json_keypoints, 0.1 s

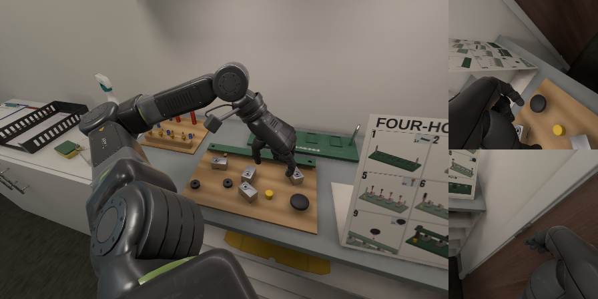R 347 -363 312, 0 0 -100, 100 0 0, 96, tips 15 -12 123, 21 106 124, 4 106 125, -13 107 122, -28 104 102. L 310 327 137, 10 6 -99, -46 89 0, 43, tips 15 -7 124, 16 -85 125, 6 -44 74, -10 -40 66, -21 -39 60. Base. Head 62 39. Camera 71 76 492, 31 69 -66, 88 -47 -7
{"right": {"points": [346.6, -363.0, 431.8, 288.6, -362.9, 311.8, 404.6, -362.9, 311.8], "thumb": [15.0, -12.0, 123.1], "index": [21.1, 105.6, 124.2], "middle": [4.0, 106.2, 125.3], "ring": [-12.5, 106.7, 121.6], "little": [-28.2, 104.4, 102.2]}, "left": {"points": [298.0, 320.5, 255.7, 295.4, 354.9, 136.6, 324.5, 299.4, 136.4], "thumb": [15.3, -6.8, 124.3], "index": [15.6, -85.2, 125.1], "middle": [6.1, -43.8, 74.1], "ring": [-9.7, -39.7, 66.5], "little": [-21.0, -38.9, 60.1]}, "base": [0.0, 0.0, 0.000], "head": [1.085, 0.684]}

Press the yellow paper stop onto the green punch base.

{"right": {"points": [346.5, -363.1, 431.7, 288.5, -363.0, 311.7, 404.5, -363.0, 311.7]}, "left": {"points": [306.7, 325.3, 210.5, 299.2, 347.4, 90.6, 320.3, 307.2, 90.5], "thumb": [15.3, -19.9, 124.3], "index": [15.5, -73.3, 125.1], "middle": [6.1, -43.8, 74.0], "ring": [-9.8, -39.7, 66.2], "little": [-20.7, -38.8, 60.1]}, "base": [-0.1, 0.1, 0.000], "head": [1.082, 0.683]}
